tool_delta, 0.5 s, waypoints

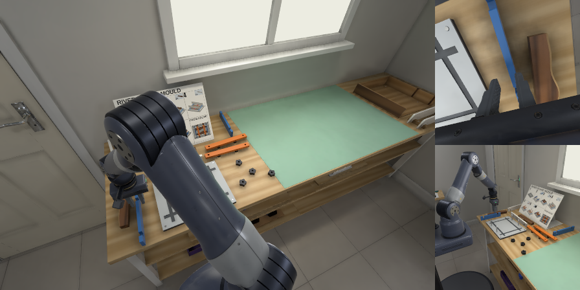R -297 671 370, -1 100 0, -93 0 -36, 26. Base. Camera 1524, 0 71 71, 100 0 0

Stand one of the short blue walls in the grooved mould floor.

R538508503501501500500 B500500500
